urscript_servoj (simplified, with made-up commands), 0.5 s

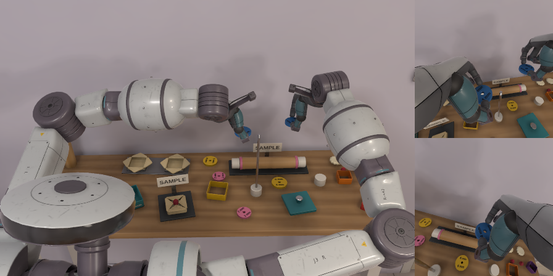R joints -33 102 94 94 94 -73 27, 746 -525 247, 4 26 -96, 100 -9 1, 27, tips 25 25 134, 25 91 136, 9 55 80. L joints 147 0 -81 95 69 -88 116, 649 -352 277, 8 -41 -91, -98 -19 0, 28, tips 24 -25 135, 25 -90 135, 9 -56 79. Torso joints 274. Camera -388 -297 1015, 81 5 -59, 3 -100 -3
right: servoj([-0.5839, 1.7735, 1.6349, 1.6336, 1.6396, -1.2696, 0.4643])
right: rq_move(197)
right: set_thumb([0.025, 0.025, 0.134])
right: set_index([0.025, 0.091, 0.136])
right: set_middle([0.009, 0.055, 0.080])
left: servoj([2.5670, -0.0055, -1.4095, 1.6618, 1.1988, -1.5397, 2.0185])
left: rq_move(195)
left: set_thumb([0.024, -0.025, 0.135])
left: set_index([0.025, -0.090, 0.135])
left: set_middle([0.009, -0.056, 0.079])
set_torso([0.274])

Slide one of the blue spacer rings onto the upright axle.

right: servoj([-0.5841, 1.7728, 1.6352, 1.6327, 1.6412, -1.2688, 0.4630])
right: rq_move(229)
right: set_thumb([0.026, 0.048, 0.126])
right: set_index([0.029, 0.068, 0.126])
left: servoj([2.5637, -0.0239, -1.4079, 1.6405, 1.1887, -1.5296, 2.0156])
left: rq_move(228)
left: set_thumb([0.026, -0.049, 0.127])
left: set_index([0.029, -0.067, 0.125])
